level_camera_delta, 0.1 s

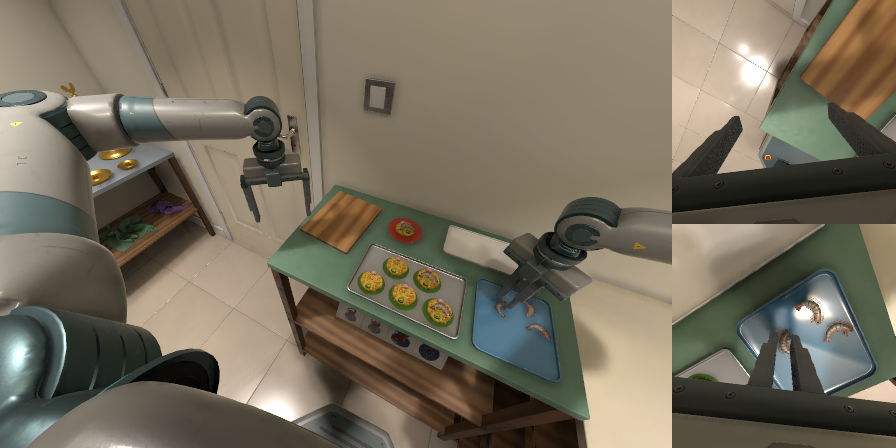R 416 542 280, 0 100 0, 41 0 -91, 19. L -147 457 490, 0 100 0, 98 0 19, 128. Base. Camera 579, 0 71 70, 100 0 0

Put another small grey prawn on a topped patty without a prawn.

R499510500500500500500 L500500500 B500500500
